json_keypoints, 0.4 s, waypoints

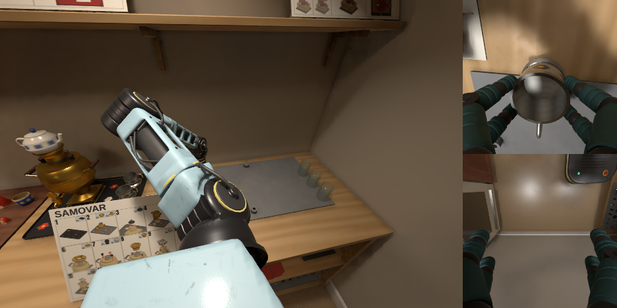R 329 -477 1209, 0 0 -100, 0 100 0, 112, tips 19 -66 131, 19 66 131, -19 66 131, -19 -66 131. L 41 617 899, 1 -12 -99, -2 99 -12, 50, tips 19 33 130, 19 -33 131, -19 -32 131, -19 32 131. Base. Head 78 36. Camera 68 86 1458, 17 79 -59, 98 -21 0
{"right": {"points": [329.5, -477.5, 1328.6, 329.3, -543.3, 1208.6, 329.4, -411.6, 1208.7], "thumb": [18.6, -65.9, 131.2], "index": [18.6, 65.7, 131.2], "middle": [-18.6, 65.7, 131.2], "ring": [-18.6, -65.7, 131.2]}, "left": {"points": [39.7, 631.9, 1017.6, 40.2, 652.0, 894.2, 41.7, 582.2, 902.9], "thumb": [18.9, 33.2, 130.5], "index": [18.6, -33.3, 130.7], "middle": [-18.6, -32.3, 130.6], "ring": [-18.6, 32.5, 130.6]}, "base": [0.0, 0.0, 0.000], "head": [1.362, 0.625]}

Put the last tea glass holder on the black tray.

{"right": {"points": [332.0, -477.0, 1328.4, 331.5, -542.8, 1208.4, 331.6, -411.1, 1208.5]}, "left": {"points": [41.5, 632.3, 1017.6, 41.7, 645.0, 895.1, 42.9, 589.9, 902.0], "thumb": [18.5, 18.4, 128.0], "index": [20.6, -9.3, 124.7], "middle": [-16.6, -10.3, 124.6], "ring": [-16.6, 9.5, 124.6]}, "base": [-46.1, -6.5, 0.068]}
